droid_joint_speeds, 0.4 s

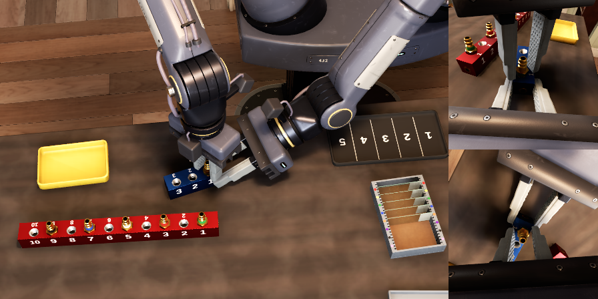R joints 44 31 42 103 -48 61 -114, 440 -319 46, 0 0 -100, 71 70 0, 26. L joints -37 70 3 93 137 31 5, 431 -305 19, 24 -88 -41, -96 -27 0, 30. Torso joints 461. Camera 1127 -317 1074, -57 2 -82, 9 100 -3

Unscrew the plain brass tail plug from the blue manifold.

[-0.09, -0.04, -0.14, 0.00, 0.09, -0.05, 0.67, 0.72, 0.00, 0.00, 0.00, 0.00, 0.00, 0.00, 0.00, 1.00, 0.001]
